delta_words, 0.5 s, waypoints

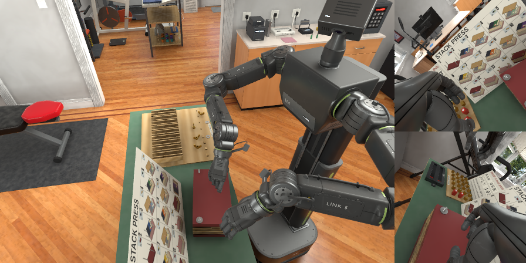R 77 748 517, 4 100 -5, -33 -3 -94, 18, tips 14 18 90, 14 61 92, 5 37 62, -8 34 52, -18 32 48. L 97 656 321, 0 100 0, 98 0 19, 34, tips 12 -16 104, 17 -62 106, 4 -62 105, -11 -63 102, -23 -65 92. Base. Camera 922, -1 68 74, 100 2 0

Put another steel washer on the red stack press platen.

R left 18 down 6 away 207 tipaway 2 ccw 2 tipleft 1 open 1t500500500i500500500m500500501r500499503l500500502 L right 0 tipaway 0 close 1t500500500i500500500r500500500l500500500 B500500500
